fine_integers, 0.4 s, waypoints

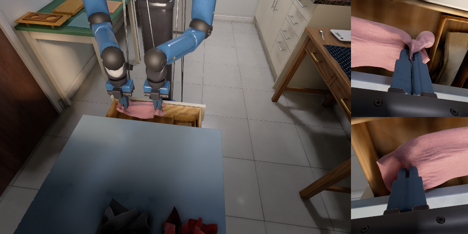R 357 -63 144, 1 1 -100, 0 100 1, 3. L 347 78 144, 0 0 -100, -1 100 0, 6. Base. Camera 892 199 727, -65 -5 -76, -11 99 3
35743,-6262,14357,-39,31361,124,299,34730,7763,14446,94,-31403,64,572,0,0,0

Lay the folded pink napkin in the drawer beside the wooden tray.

35522,-6098,6276,-46,31365,132,341,34582,7929,6361,97,-31463,62,481,-1,3,4
